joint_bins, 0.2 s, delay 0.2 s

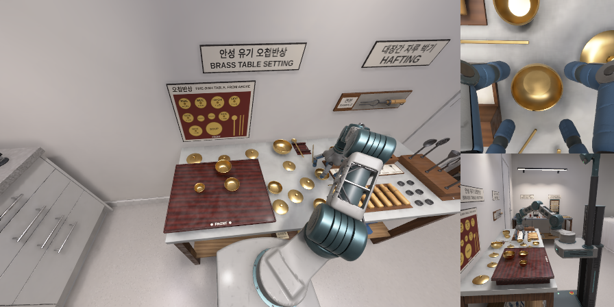R joints 63 -25 51 73 0 56 -84, 516 -448 68, 0 0 -100, 70 72 0, 95, tips 0 -57 158, 57 0 157, 0 57 158, -57 0 157. Torso joints 589. Base. Camera 20 155 782, 69 -6 -72, -9 -100 0

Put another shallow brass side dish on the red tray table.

131 124 136 124 128 123 129 152 128 128 128 128 128 128 128 128 128 128 128 128 128 128 128 128
